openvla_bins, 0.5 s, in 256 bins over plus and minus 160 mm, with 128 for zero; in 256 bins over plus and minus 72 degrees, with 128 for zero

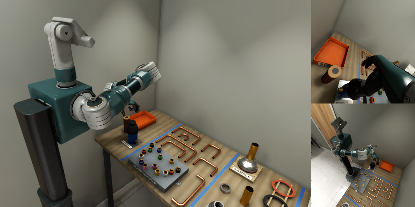R -169 61 1289, 9 89 45, 89 -27 36, 70, tips 15 4 124, 23 90 126, 6 89 125, -10 40 66, -21 39 59. Base. Camera 1711, 5 -88 -47

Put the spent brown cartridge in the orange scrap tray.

112 122 159 119 67 85 187 128 128 128 128 128 128 128 128 128 128 128 128 128 128 128 128 128 128
